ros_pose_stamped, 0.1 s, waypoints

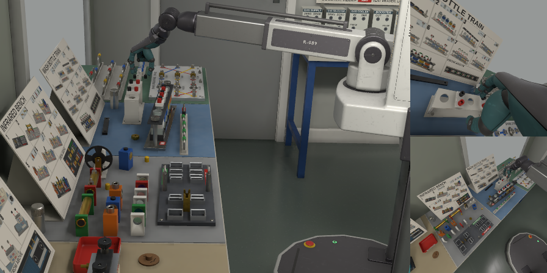R 853 26 178, -2 0 -100, 98 -18 -2, 50, tips 15 15 122, 24 80 123, 6 80 123, -9 32 79, -18 32 70. Base. Camera 61 2127 849, 23 -90 -38, -96 -26 3
pose: {position: {x: 0.8528, y: 0.0261, z: 0.1783}, orientation: {x: -0.767, y: -0.642, z: 0.007, w: 0.007}}
gripper: {position: 0.0501}
thumb: {thumb_x: 0.0148, thumb_y: 0.0152, thumb_z: 0.1223}
index: {index_x: 0.0240, index_y: 0.0801, index_z: 0.1233}
middle: {middle_x: 0.0064, middle_y: 0.0803, middle_z: 0.1228}
ring: {ring_x: -0.0086, ring_y: 0.0316, ring_z: 0.0786}
little: {little_x: -0.0179, little_y: 0.0320, little_z: 0.0705}
base: {forward: 0.0000, left: 0.0000, turn_left: 0.000}

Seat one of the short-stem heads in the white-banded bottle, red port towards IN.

pose: {position: {x: 0.8906, y: -0.0201, z: 0.1719}, orientation: {x: -0.637, y: -0.771, z: 0.000, w: 0.002}}
gripper: {position: 0.0499}
thumb: {thumb_x: 0.0149, thumb_y: 0.0153, thumb_z: 0.1223}
index: {index_x: 0.0240, index_y: 0.0803, index_z: 0.1233}
middle: {middle_x: 0.0064, middle_y: 0.0804, middle_z: 0.1227}
ring: {ring_x: -0.0089, ring_y: 0.0307, ring_z: 0.0776}
little: {little_x: -0.0174, little_y: 0.0321, little_z: 0.0709}
base: {forward: -0.0001, left: -0.0004, turn_left: 0.000}
